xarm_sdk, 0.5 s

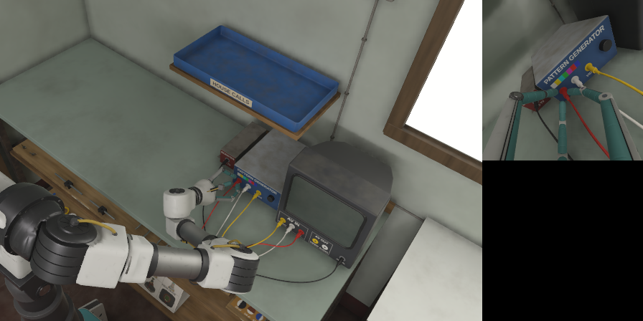R 677 -170 51, 89 -10 -45, -46 -27 -85, 23, tips 0 -18 200, 16 9 200, -16 9 200. Base. Camera -183 -690 1283, 58 34 -74, 57 -81 8
arm.set_servo_cartesian([676.9, -169.7, 51.4, -117.8, -16.9, -88.0])
arm.set_gripper_position(112)
arm.move_thumb(0.0, -18.0, 199.8)
arm.move_index(15.5, 8.7, 199.9)
arm.move_middle(-15.7, 8.6, 199.6)
base.move(0.0, 0.0, 0.0)

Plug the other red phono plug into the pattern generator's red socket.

arm.set_servo_cartesian([627.8, -167.1, 122.9, -120.1, -16.5, -87.8])
arm.set_gripper_position(243)
arm.move_thumb(0.0, -31.0, 199.8)
arm.move_index(27.6, 15.9, 199.9)
arm.move_middle(-26.7, 15.6, 199.6)
base.move(0.0, 0.1, 0.0)
